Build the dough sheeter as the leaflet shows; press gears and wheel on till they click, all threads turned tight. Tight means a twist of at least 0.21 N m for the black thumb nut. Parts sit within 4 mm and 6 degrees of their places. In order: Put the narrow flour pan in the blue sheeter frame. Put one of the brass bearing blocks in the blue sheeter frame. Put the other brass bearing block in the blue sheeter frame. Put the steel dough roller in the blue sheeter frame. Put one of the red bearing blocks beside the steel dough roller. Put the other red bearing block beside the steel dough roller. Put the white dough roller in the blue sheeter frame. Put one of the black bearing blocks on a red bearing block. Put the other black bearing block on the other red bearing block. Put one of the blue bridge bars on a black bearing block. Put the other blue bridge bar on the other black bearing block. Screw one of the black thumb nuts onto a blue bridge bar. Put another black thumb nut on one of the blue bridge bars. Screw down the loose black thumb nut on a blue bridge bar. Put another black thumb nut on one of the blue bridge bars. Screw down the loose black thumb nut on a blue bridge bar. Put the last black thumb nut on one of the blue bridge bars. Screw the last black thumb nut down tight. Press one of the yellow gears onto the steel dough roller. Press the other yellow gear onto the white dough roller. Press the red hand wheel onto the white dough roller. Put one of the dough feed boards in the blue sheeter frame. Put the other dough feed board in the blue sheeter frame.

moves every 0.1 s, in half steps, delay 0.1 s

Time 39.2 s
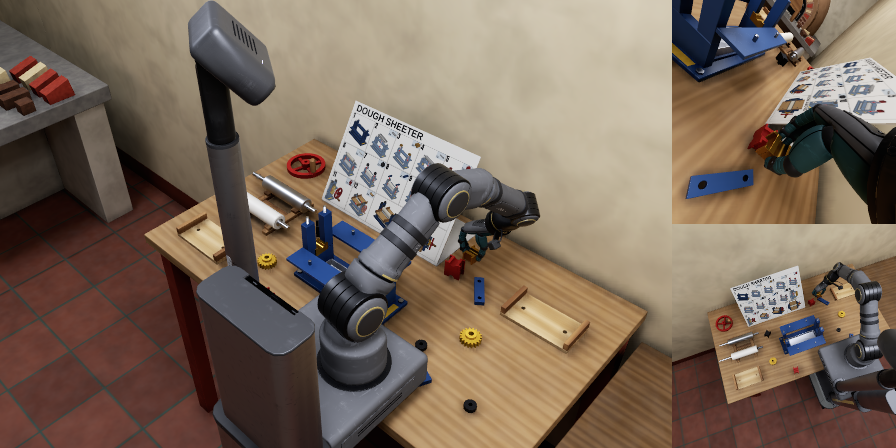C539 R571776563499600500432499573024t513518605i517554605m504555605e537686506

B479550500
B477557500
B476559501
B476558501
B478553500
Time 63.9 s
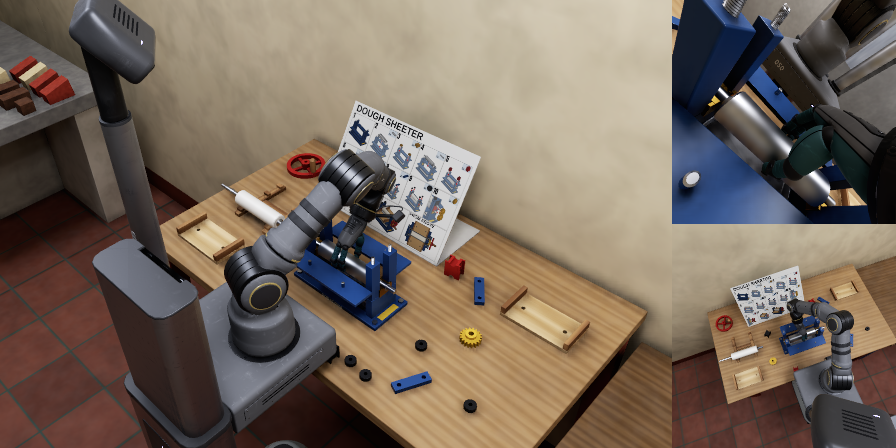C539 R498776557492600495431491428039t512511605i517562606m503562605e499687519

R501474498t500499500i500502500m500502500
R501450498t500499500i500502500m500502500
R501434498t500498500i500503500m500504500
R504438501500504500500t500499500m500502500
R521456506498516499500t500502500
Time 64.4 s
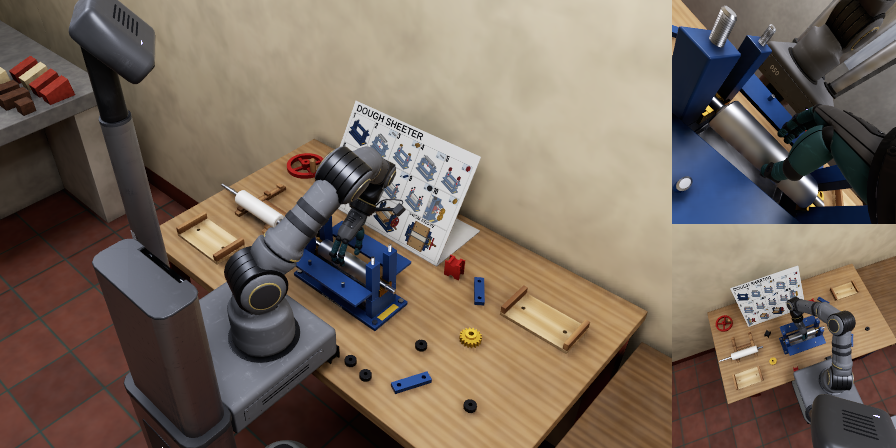C539 R498769556493600495431491428045t512508605i517565606m503565605e496683517

R542472514498534499500t500504500
R564482521497556498500t500504500
R575484527495574496500t500503500
R578484527496584495500t500502500
R576486525495590494500
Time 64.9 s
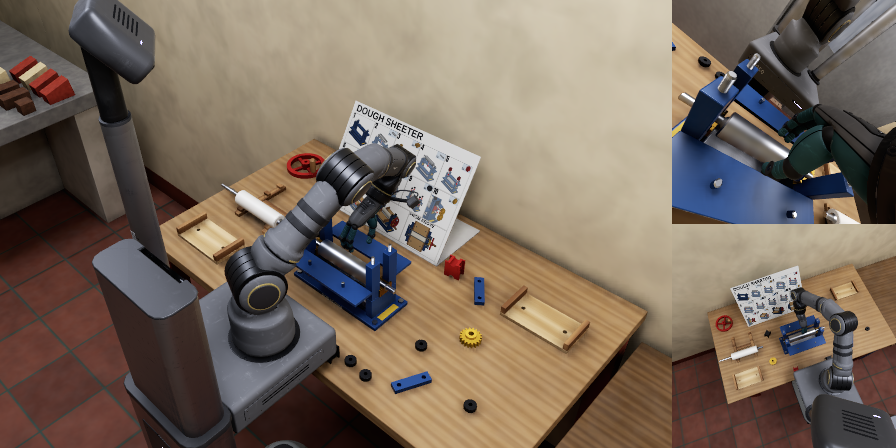C539 R508763560493600495411492454042t512511605i517566606m503566605e500686515

R574488519498590493500
R569492518496592495500
R568496514496592495500
R564500511496592495500
R564506508498592493500
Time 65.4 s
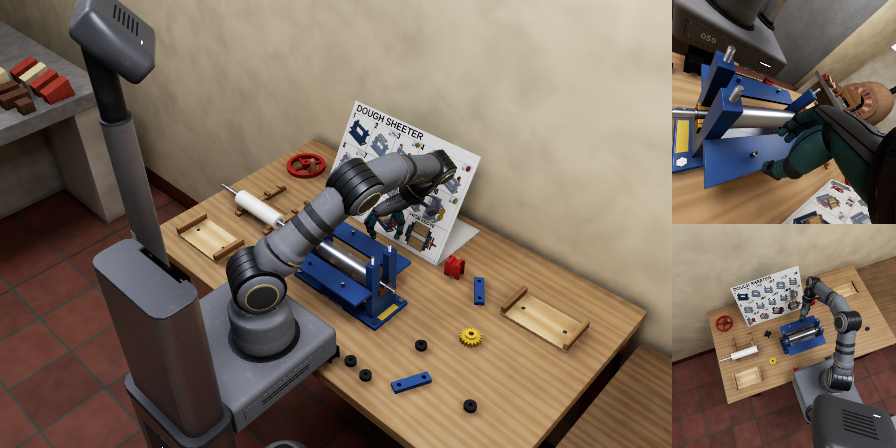C539 R523761565494600496402495519041t513512605i517566606m503566605e503687510

R562510507499592494500
R561516506499592494500
R559520505498592496500e487480480
R558522504498592496500
R558526504498592496500
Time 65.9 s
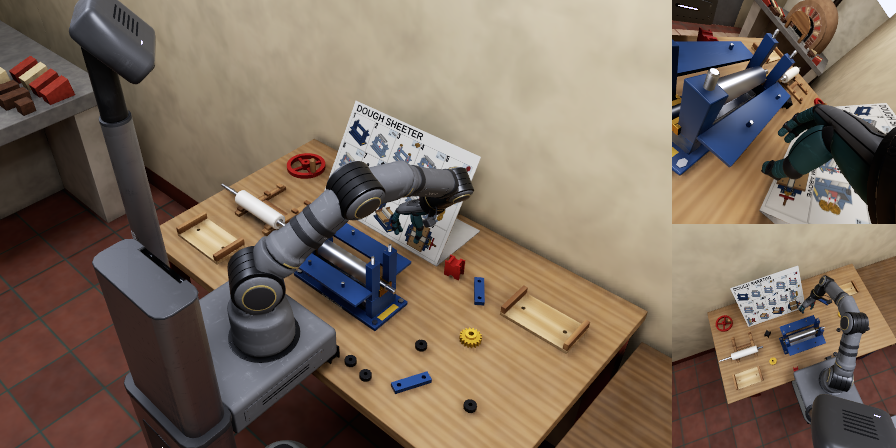C539 R536764566496600498435499576041t513512605i517566606m503566605e502684505

R559528505499592494500
R559530505501590496500
R561532506501590496500
R564534506501590496500
R568536509501590496500
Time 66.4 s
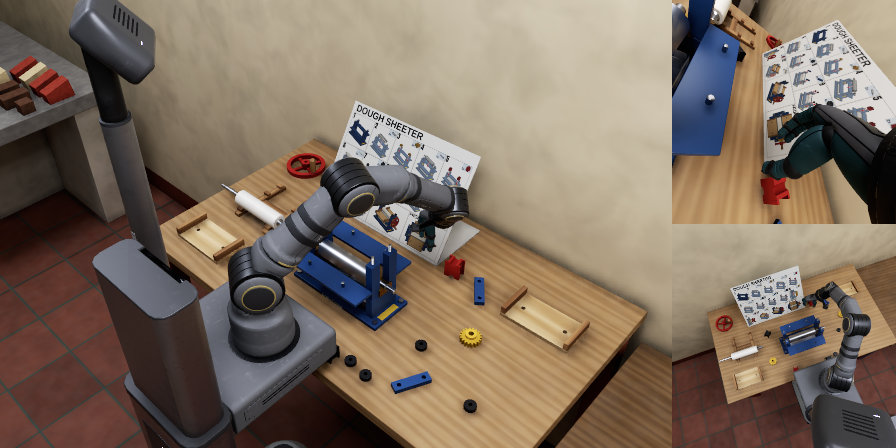C539 R549771567497600499495501600041t513512605i517566606m503566605e500681504

R571538509501588496500
R570538510500578497500
R563536510500566497500
R544536511500544497500
R527532508500524497500
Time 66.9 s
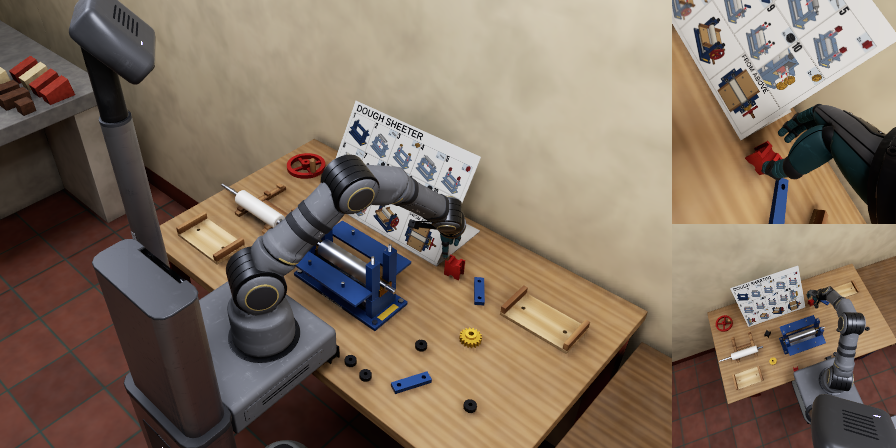C539 R563778569499600500551501586041t513512605i517566606m503566605e501685511

R512524504
R504514501
hold
R500502500500500500500
hold
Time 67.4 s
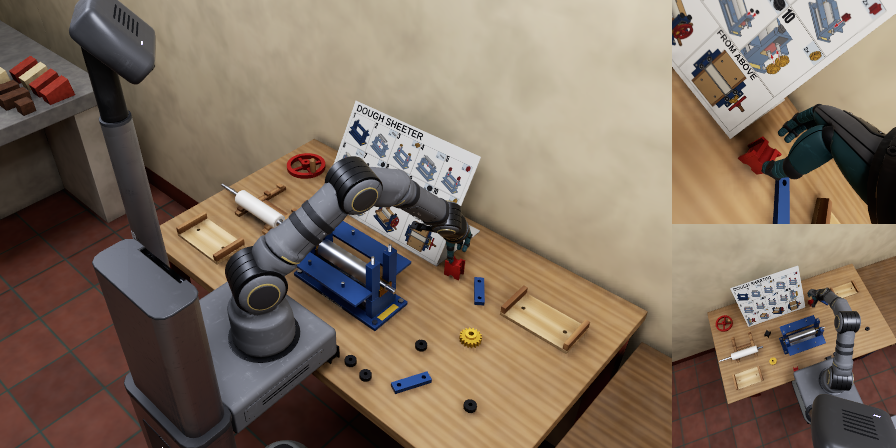C539 R565783570500600500557500582041t513512605i517566606m503566605e502687512

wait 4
R499500502
hold
hold
R500516500
R502532501
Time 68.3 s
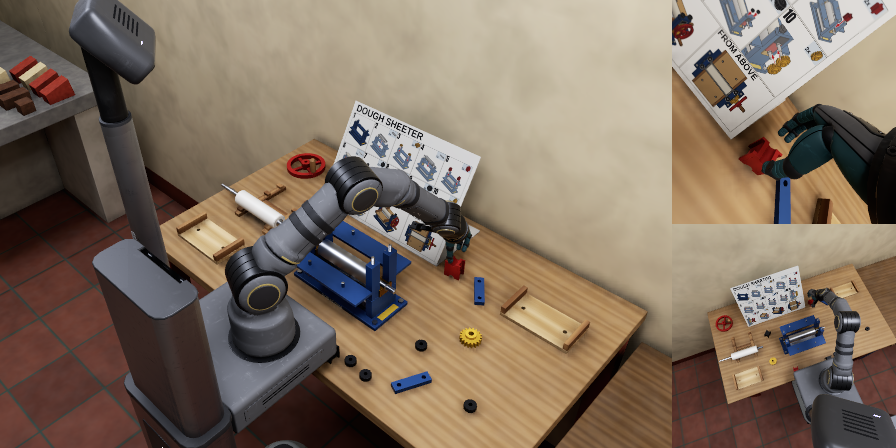C539 R565783570500600500557500582041t513512605i517566606m503566605e502687512

R502544501
R503542500501500498500t500503500i500496500m501497500
R500528500t500505500i500494500m501495500
R500514500m500495500
Rt500505500i501494500m500495500
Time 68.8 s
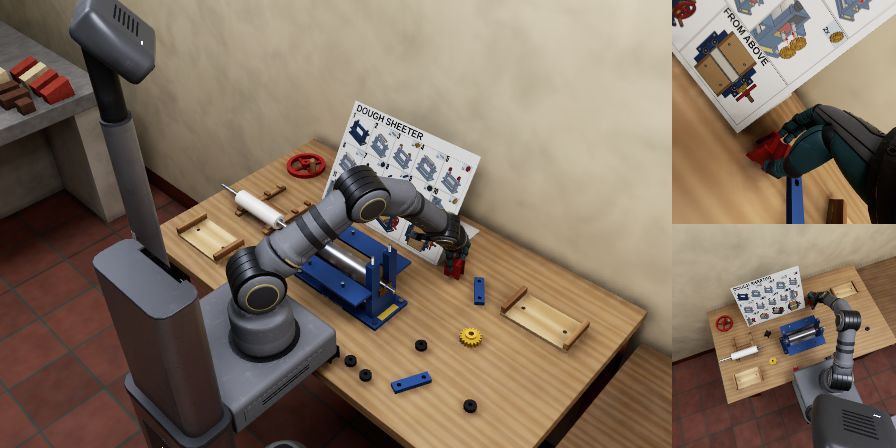C539 R565790570500600500557500582033t513516605i517561606m504562605e506692511

Rt500505500i501494500m500495500
Rt500505500i500494500m500495500
Rt500501500i500498500m500495500
Rt500503499i500497499m500499499
Rt501509498i500494498m500498499
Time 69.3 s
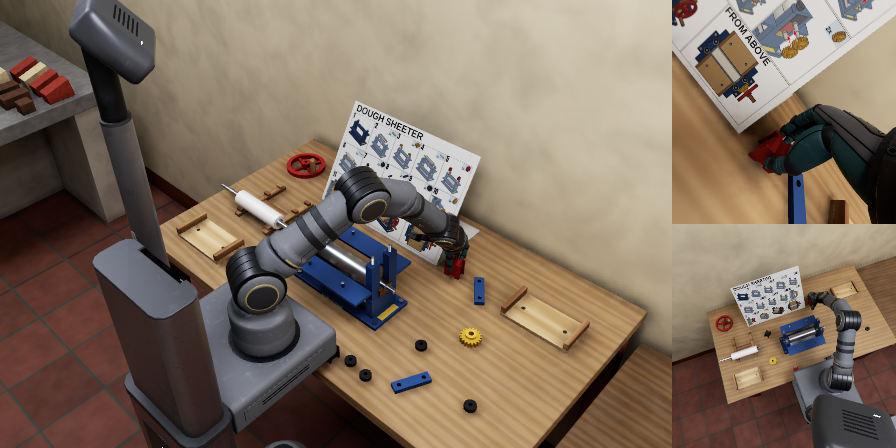C539 R565790570500600500557500582027t512518605i518557606m503557606e506692511

Rt501516496i499490497m500497498
R500498500t502519495i499488496m500495498
R500484500
R500460500
R487428500500496500500
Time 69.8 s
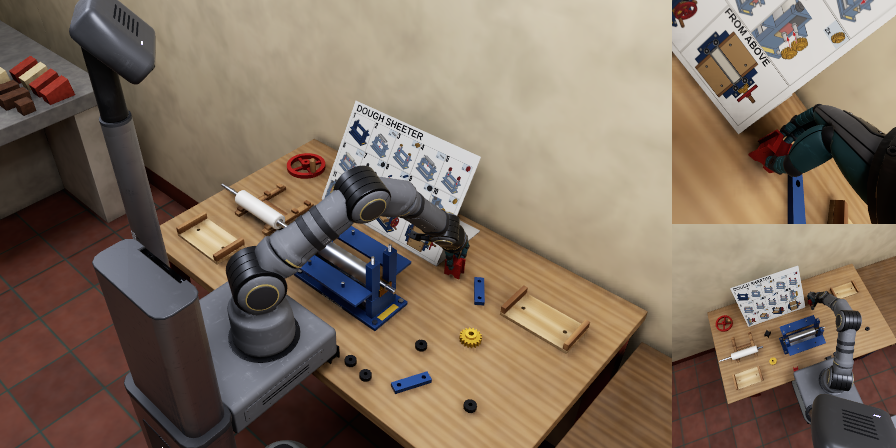C539 R565788570500600500557499582024t513520604i518556605m503557605e505690511

R469402501500486500500
R440388502500474500500
R414388505499460502500
R391394505499448502500
R376402504499438502500
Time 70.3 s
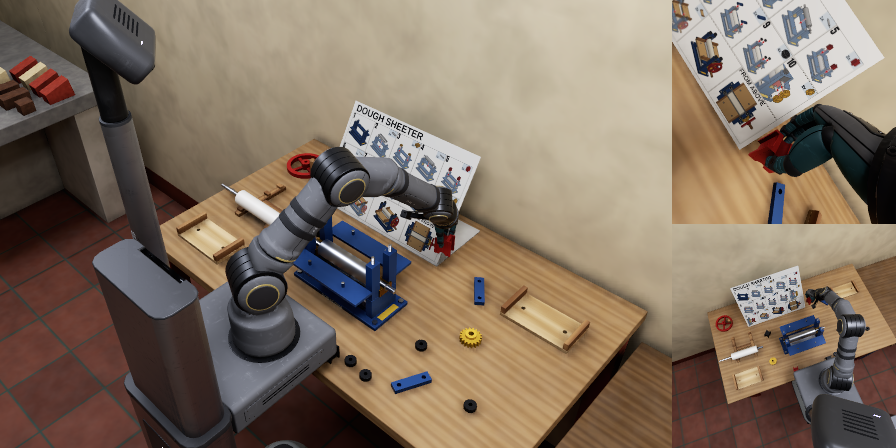C539 R552767571500600500540500592024t513520604i518556605m503557605e493676507

R370408502500432500500
R366412501500426500500
R364416500499424502500
R362420500499422502500
R359424501500422503500
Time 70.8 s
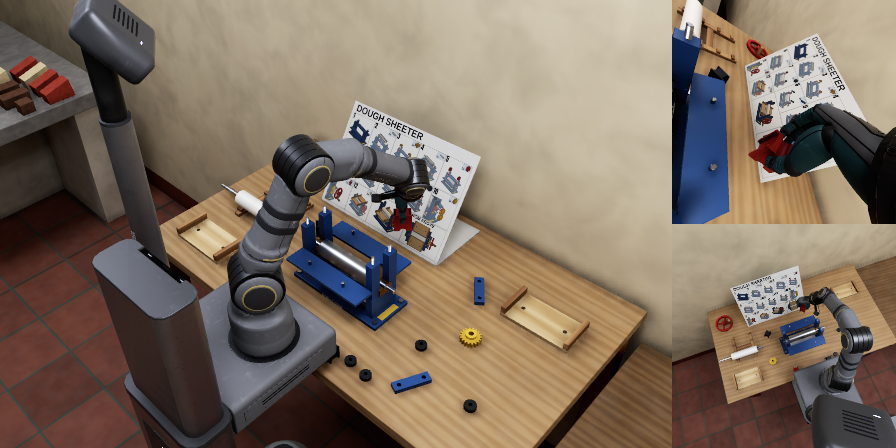C539 R525749571501600500490500599024t513520604i518556605m503557605e477666501

R358428502500424503500
R355438505500426503500
R352450510499432502500
R357468517499440502500
R370490519499452502500
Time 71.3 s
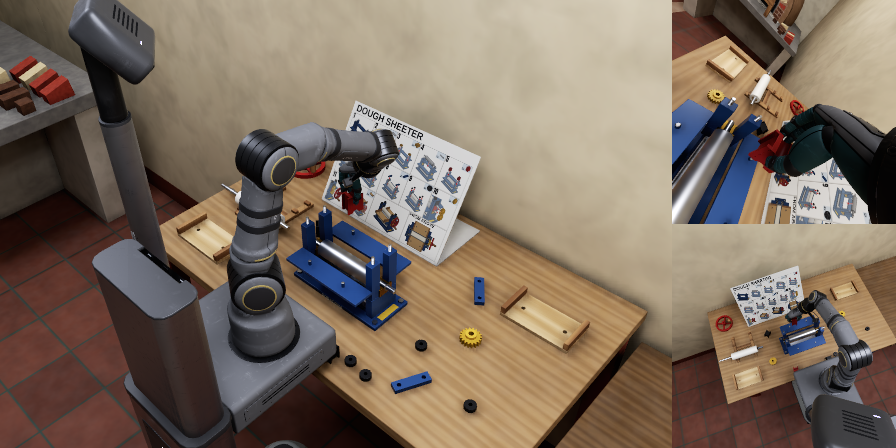C539 R495737573501600500443500582024t513520604i518556605m503557605e462662499

R394510520500464503500
R425524519500476503500
R455532513500486503500
R481538508
R492536504
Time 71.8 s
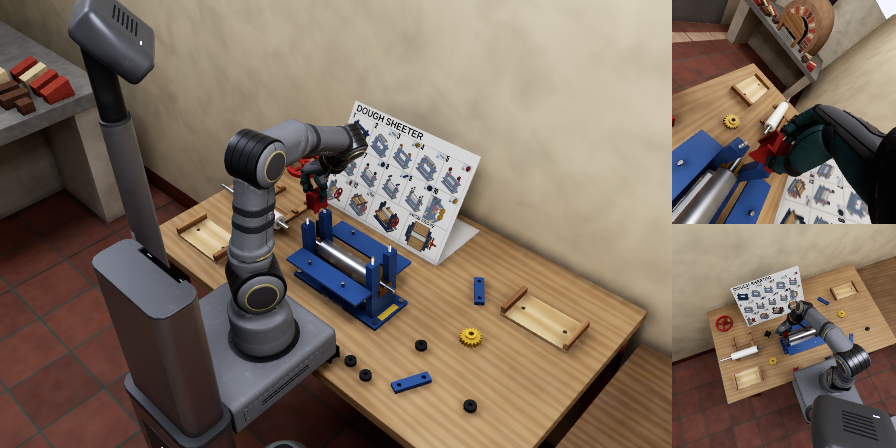C539 R479741576500600500429500570024t513520604i518556605m503557605e461662500

R499524502
hold
R503502500t501517496i500489497
hold
hold
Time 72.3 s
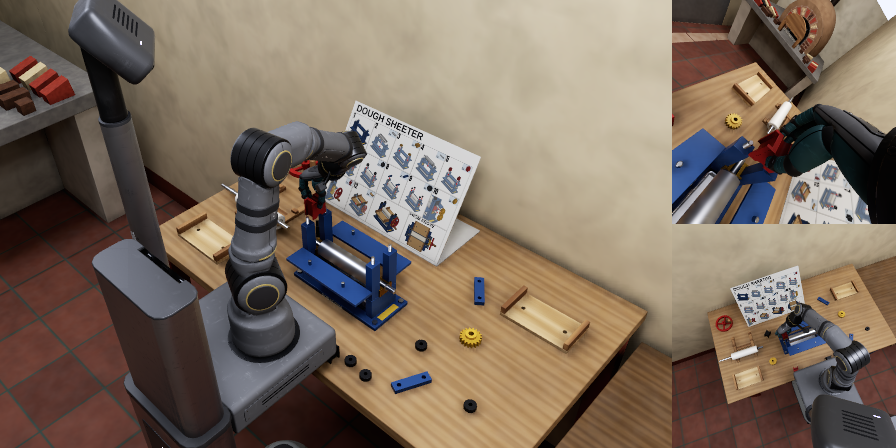C539 R479744576500600500429499570024t512520604i518556605m503557605e463662501

hold
hold
R503498500
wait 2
R503502500
R502506497498500499500
R502512497498502499500
R502514497
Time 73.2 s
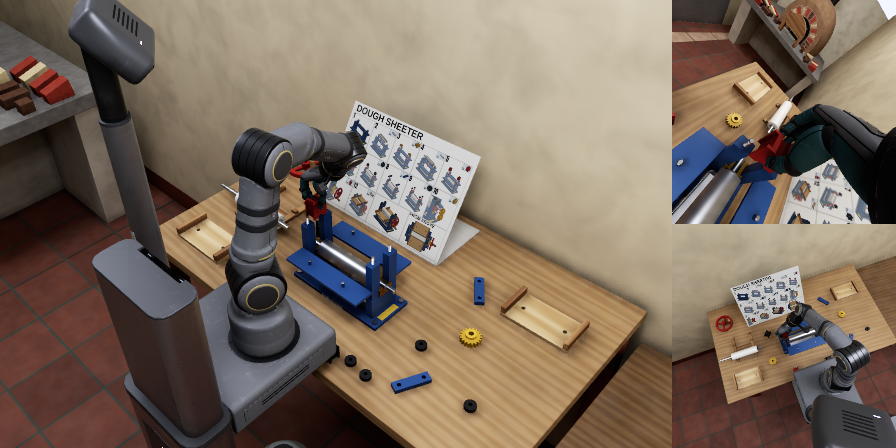C539 R479745576500600500429500570024t512520604i518556605m503557605e463662501

R502514497
R501512498
R501512498
R502510501
hold
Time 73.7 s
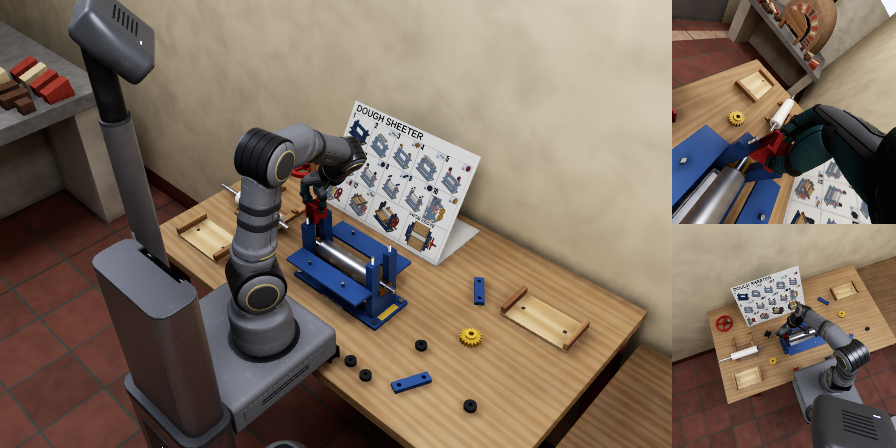C539 R479748576500600500430500571024t512520605i518556605m503557605e464663501

R503502500
hold
hold
R501518498
R501540498
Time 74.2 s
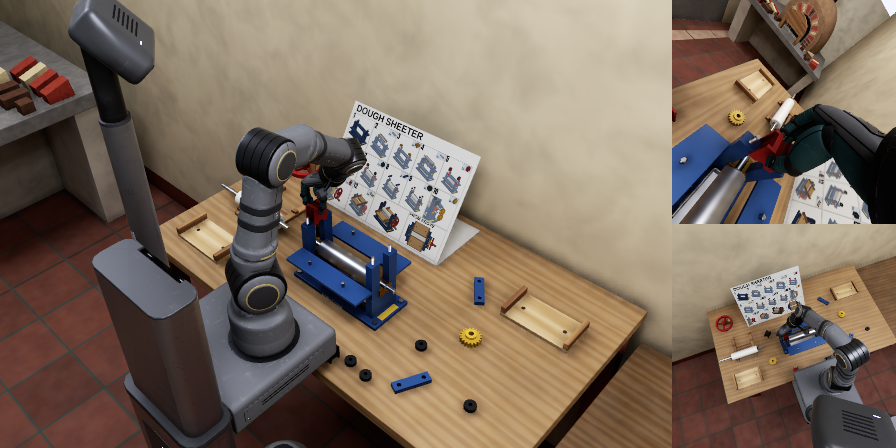C539 R479749576500600500430500571024t512520605i518556605m503557605e465663502

R501560498
R503568500
R503570500
R503566500
R501554498
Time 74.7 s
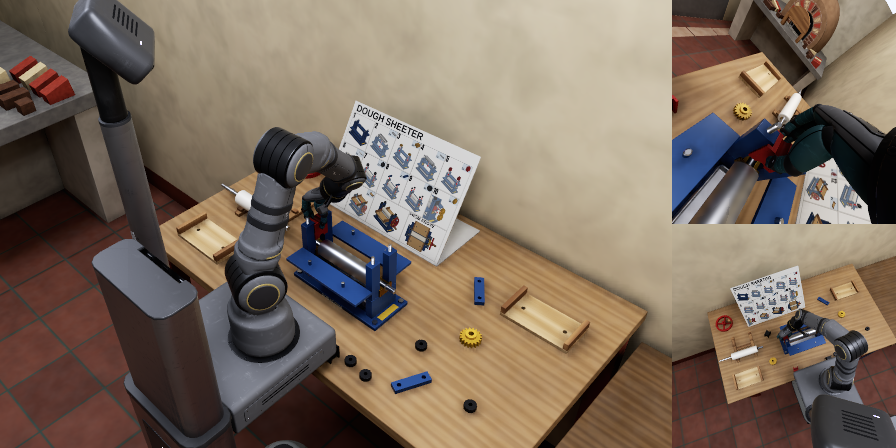C539 R479762576500600500429500571024t512520605i518556605m503557605e474666505

R501540498
R501522498
hold
R503502500
hold
hold
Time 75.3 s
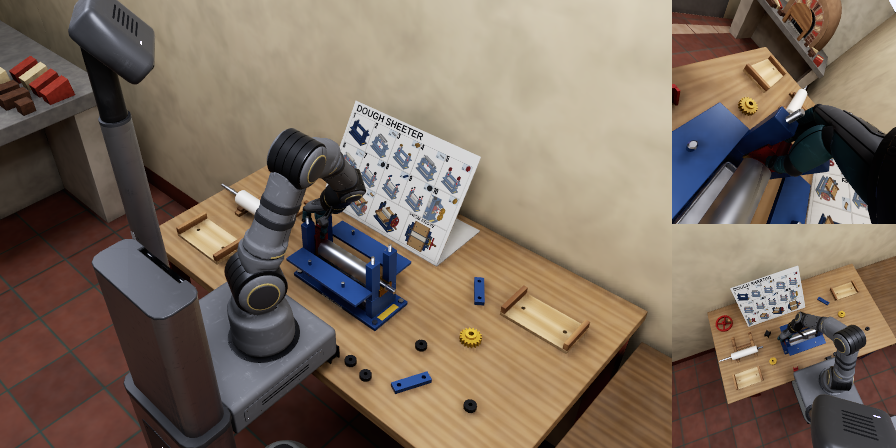C539 R479768576500600500429500571025t512520604i518557606m503558605e477667507

Rt501513497i499491498m500496499
Rt500504499i500497499m500499499
R503498500t500499500i500501500m500501500
Rt500498500i500501500m500501500
Rt500498500i500502500m500502500
Rt500498500i500502500m500502500
Rt500495500i500507500m500506500
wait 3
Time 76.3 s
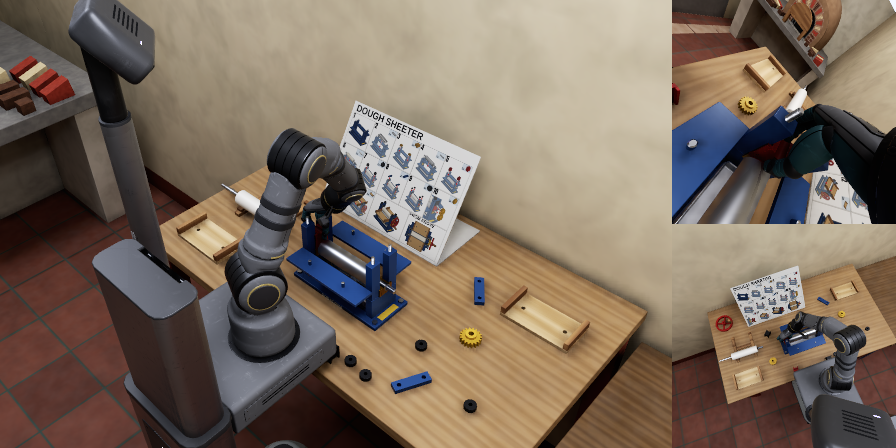C539 R479768576500600500430500571039t512514605i518565606m503565605e477667507

R500496500
R500480500
R500456500
R500426500t501500500
R501406498
R501398498
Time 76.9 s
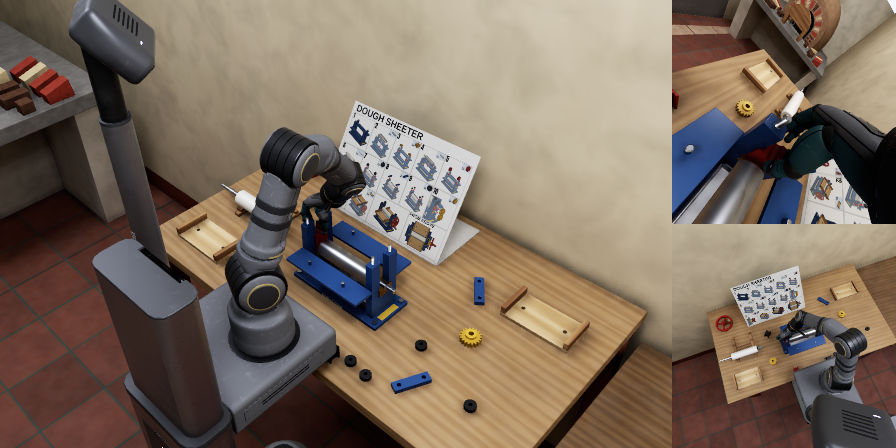C539 R479760576500600500430500571040t512513605i518565606m503565605e470664504

R501404498499500502500
R500422500
R502442501
R502466501
R503482500
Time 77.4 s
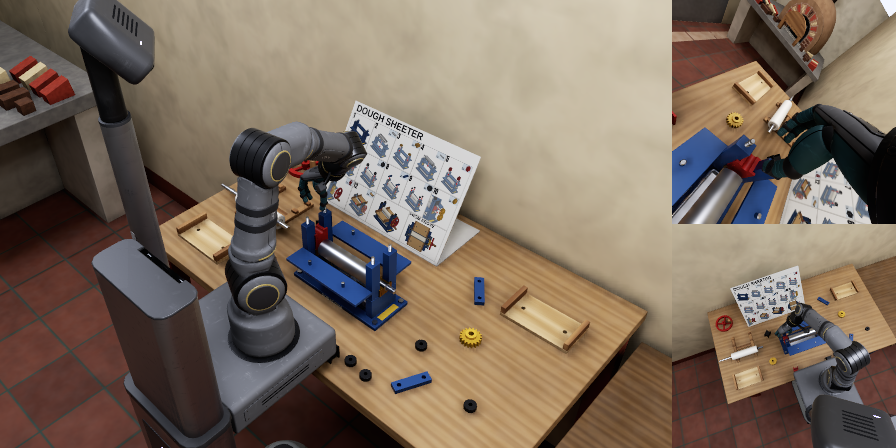C539 R479743576500600499430500571040t513513605i518565606m503565605e461662500

hold
hold
hold
B499500500
B492504500
B479510500
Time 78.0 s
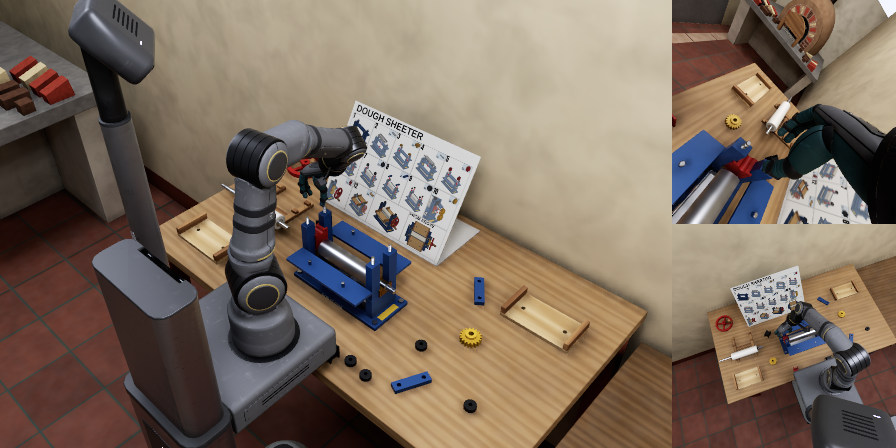C539 R479741575500600499430500571040t513513605i518565606m503565605e460662500

B464517500
B453522500
B449524500
B451522500
B460518500
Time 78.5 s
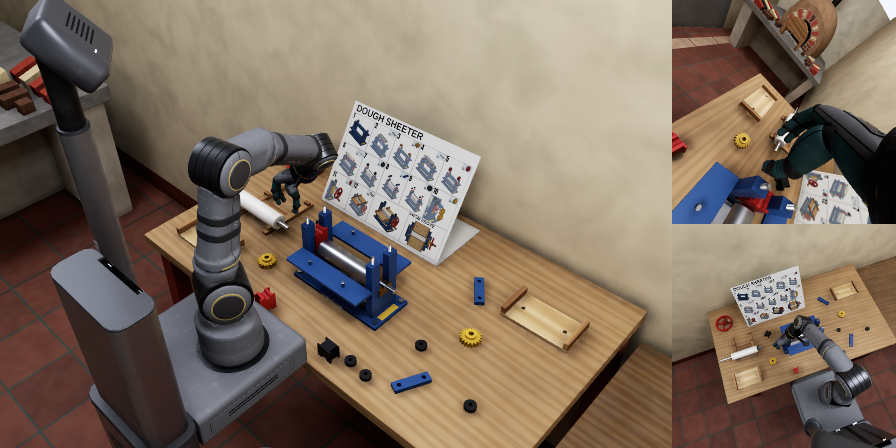C539 R458741568500600499430500571040t513513605i518565606m503565605e438662491

B473513500
B488506500
hold
hold
hold
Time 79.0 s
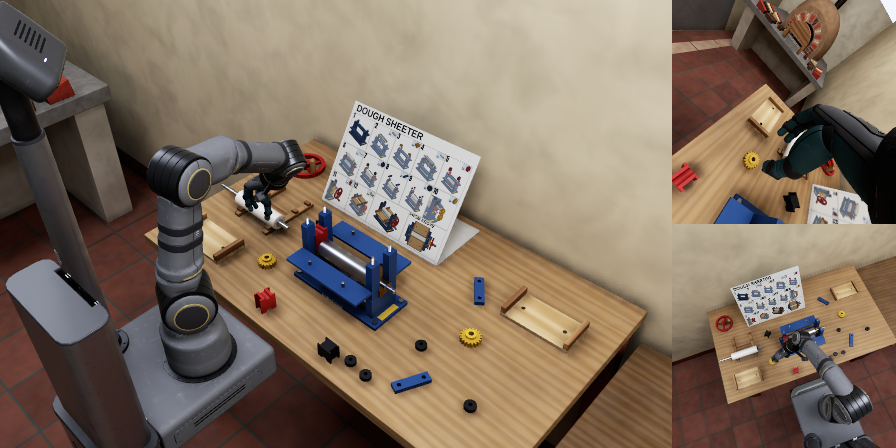C539 R449741564500600499430500571040t513513605i518565606m503565605e431662489

hold
hold
hold
R506506525500514500500m500501500
R510512553500530500500
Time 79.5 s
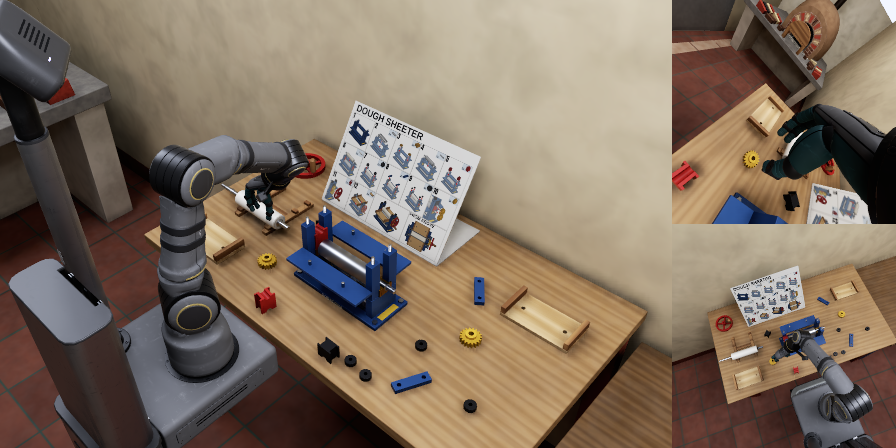C539 R449741565500600499431500572040t513513605i518565606m503565605e431662489

R511524584500554500500
R512530602500574500500
R507538606501588498500
R504540604501592498500
R498542589501588498500
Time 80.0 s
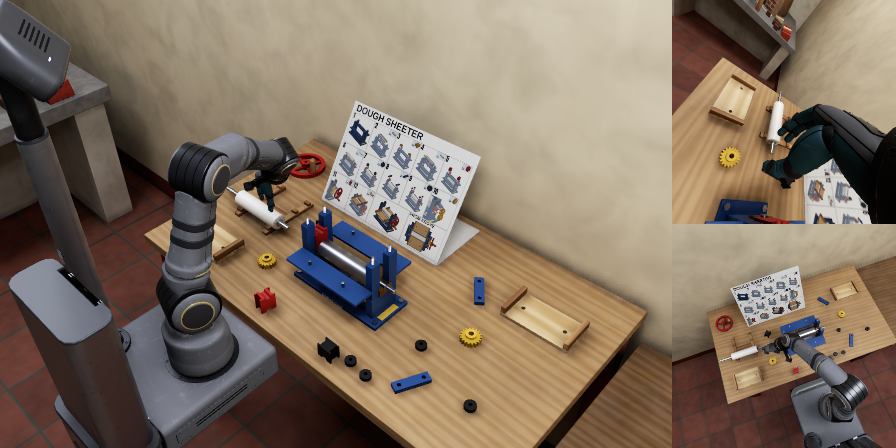C539 R450748584500600498474502596040t513513605i518565606m503566605e437664495

R493540575501582498500
R488542562504578498500
R485544549504574498500
R484548538504570498500e428516561
R481550521501572498500e411520558
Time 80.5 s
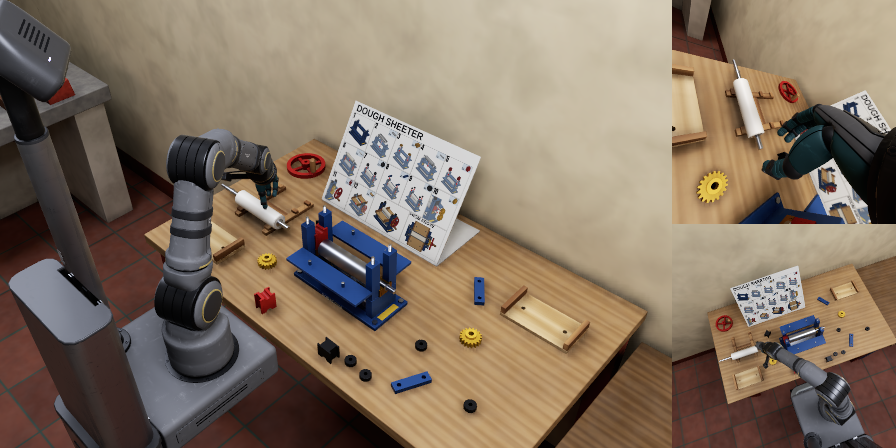C539 R448758596499600498529502596040t513513605i518565606m503566605e430667507

R480554503501576498500e397526550
R479554484501582496500e384532540
R479552464501588496500e385534528
R483546447501592496500
R485540433502596497500
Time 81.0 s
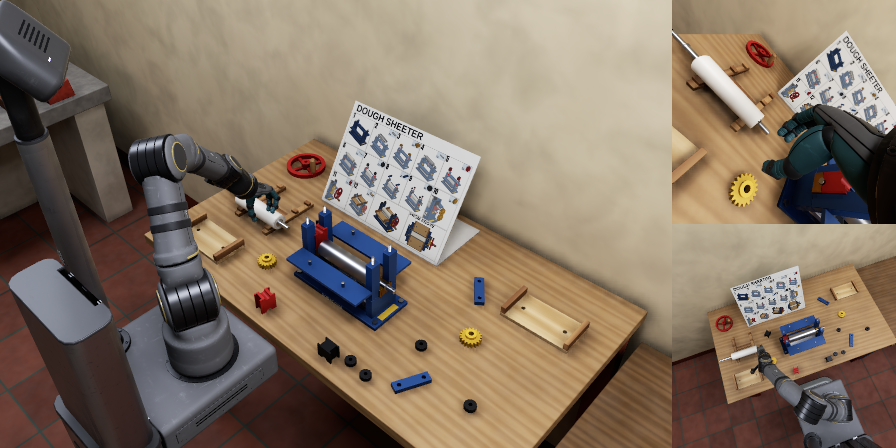C539 R443769593499600499577502564040t513513605i518565606m503566605e409673515

R490536424502598497500
R495532418500598497500
R498528413498598499500
R502524411498596499500
R506522406500596500500
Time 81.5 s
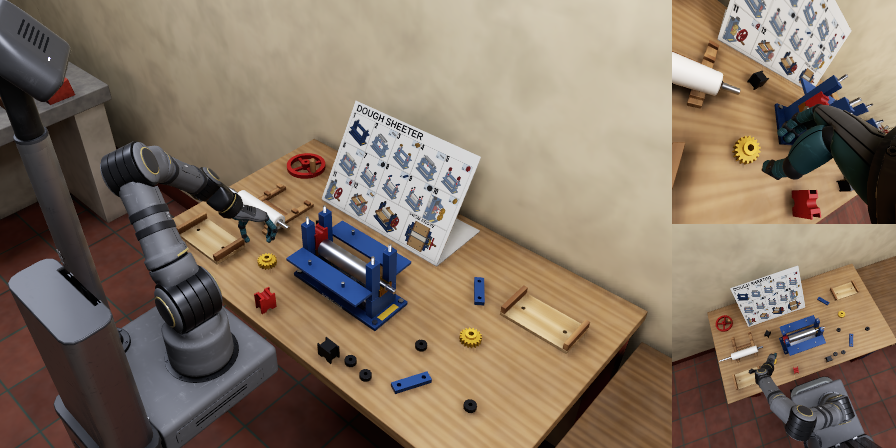C539 R442776576500600500600500499040t513513605i518565606m503566605e398678517

R509518402499596502500
R513516397499596502500
R518512391499592502500
R522510391499586502500
R525506401499572502500
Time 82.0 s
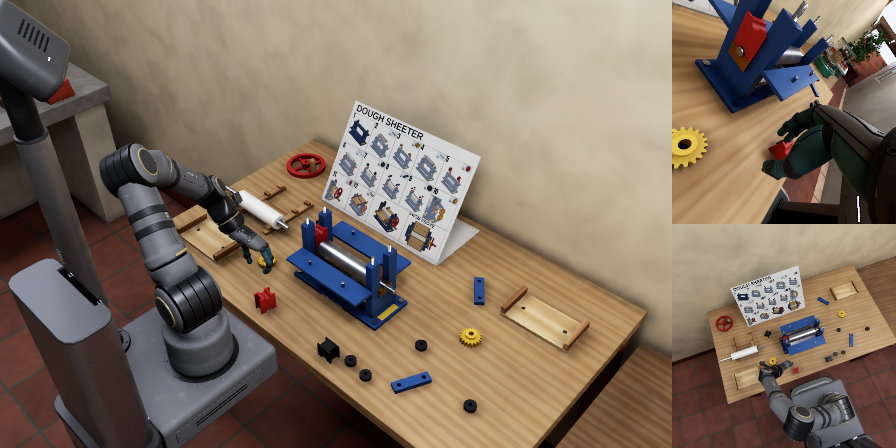C539 R444779555500600501578500437040t513513605i518565606m503566605e398679517

R525506418499554502500
R518510446499534502500
R511516468
R505514486
R504510495498502499500
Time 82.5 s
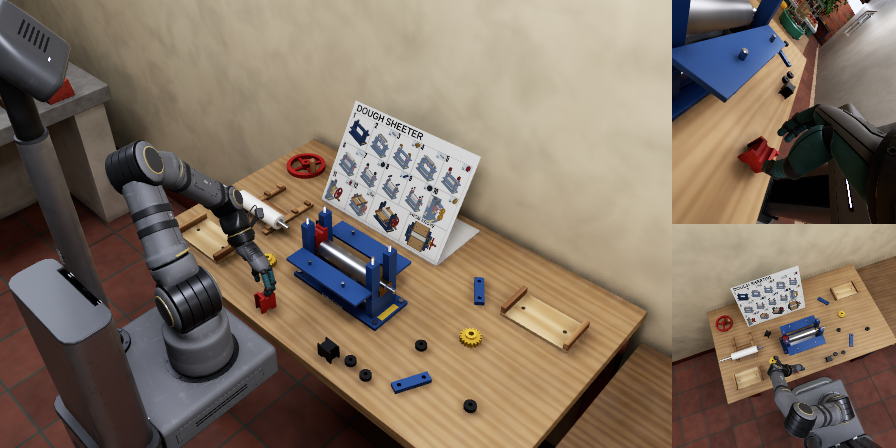C539 R448782544500600500559500419040t513513605i518565606m503566605e400678518

hold
hold
hold
R503516500
R504532501502500501500
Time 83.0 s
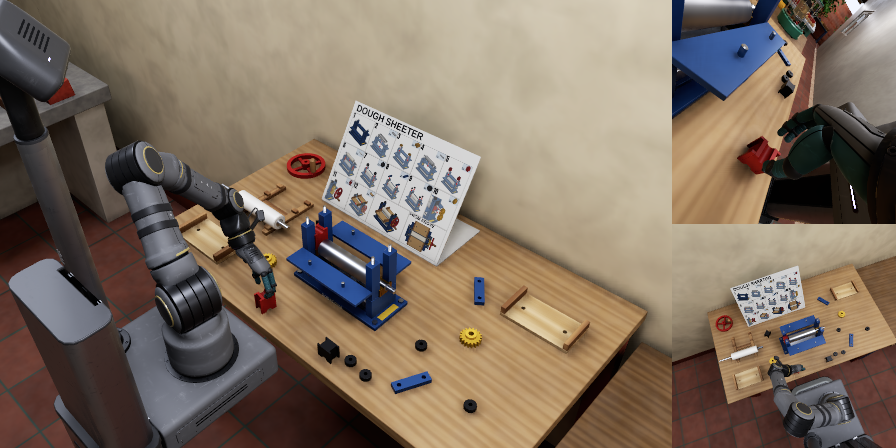C539 R448783544500600500559500419040t513513605i518565606m503566605e400679519

R506544499
R504542498t500503500i500496500m500497500
R503530500t500505500i500494500m500495500
Rt500505500
R504504501t500505500i500493500m500495500
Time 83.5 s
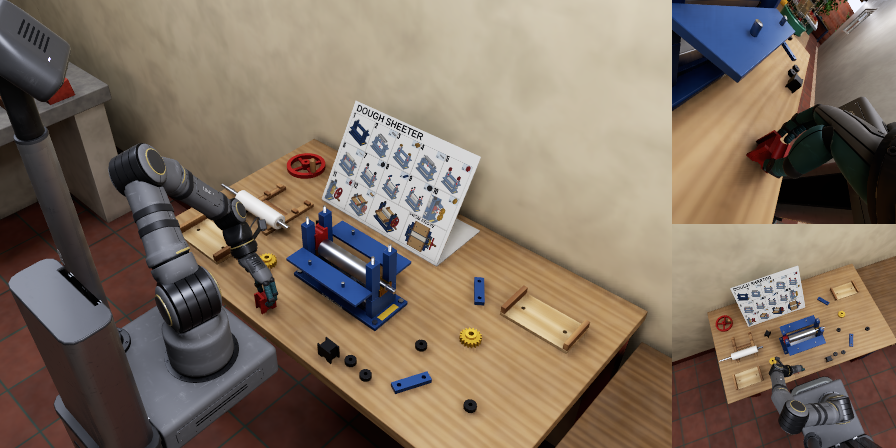C539 R448790544500600500559500419032t513517605i518561606m503562605e399684524

Rt500504500i500493500m500495500
Rt500504500i500493500m500495500
Rt500499500i500499499m500495500
Rm500495500
Rt500508498i499493498m500499499
